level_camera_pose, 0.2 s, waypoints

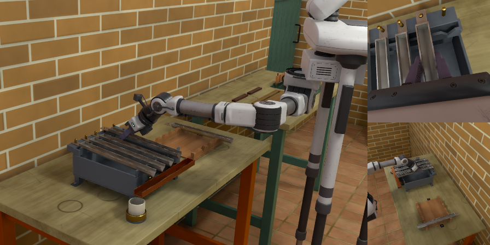R -179 640 1636, -59 71 38, 54 0 84, 28. Base. Camera 792, 2 33 94, 100 -6 0
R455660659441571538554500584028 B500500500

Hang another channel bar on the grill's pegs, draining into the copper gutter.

R456663659441572538554500584018
